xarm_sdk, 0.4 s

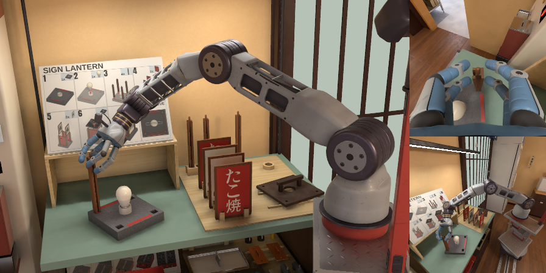R 1019 -169 1003, 47 62 -63, 80 -60 1, 27, tips 19 -21 146, 18 21 146, -18 21 147, -18 -21 147. Base. Camera 372 1147 1621, 20 -91 -36, -98 -20 -3
arm.set_servo_cartesian([1018.8, -169.2, 1002.7, 179.4, -51.0, 53.6])
arm.set_gripper_position(179)
arm.move_thumb(18.8, -21.1, 146.4)
arm.move_index(18.4, 21.5, 146.4)
arm.move_middle(-18.4, 21.2, 146.9)
arm.move_ring(-18.4, -21.3, 146.6)
base.move(0.0, 0.0, 0.0)

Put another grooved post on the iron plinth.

arm.set_servo_cartesian([986.8, -204.1, 1052.7, 179.3, -51.1, 53.1])
arm.set_gripper_position(211)
arm.move_thumb(18.8, -23.5, 147.2)
arm.move_index(18.4, 23.9, 147.2)
arm.move_middle(-18.4, 23.9, 146.9)
arm.move_ring(-18.4, -23.2, 146.6)
